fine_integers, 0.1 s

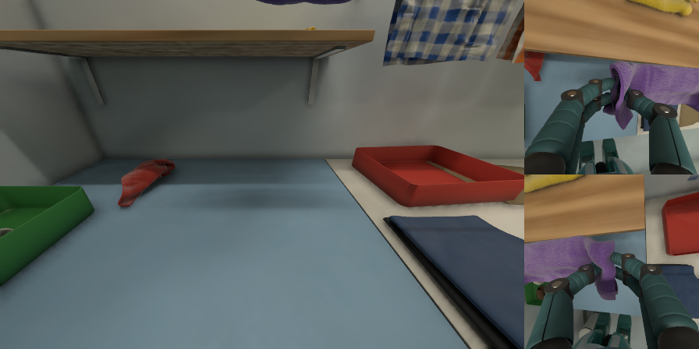R 548 -160 438, 39 20 -90, -1 -97 -23, 8, tips 0 -21 146, 12 4 147, -12 5 147. L 549 65 442, 39 -21 -90, 0 -97 23, 5, tips 0 19 146, 12 -3 147, -12 -4 146. Base. Head 0 29. Camera 199 0 289, 88 0 -48, 0 -100 0
54795,-16005,43770,-28608,749,-5815,829,0,-2091,14608,1151,375,14715,-1152,522,14664,54866,6533,44208,28530,625,5818,514,0,1881,14593,1151,-295,14675,-1151,-391,14613,0,0,0,-9,5006

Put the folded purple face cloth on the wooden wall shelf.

58408,-16706,44277,-28523,827,-6014,0,0,-1108,14250,1152,-337,14392,-1152,0,14463,58584,5926,44717,28402,744,6066,0,0,1019,14257,1152,240,14438,-1151,47,14413,-12,10,0,0,5019
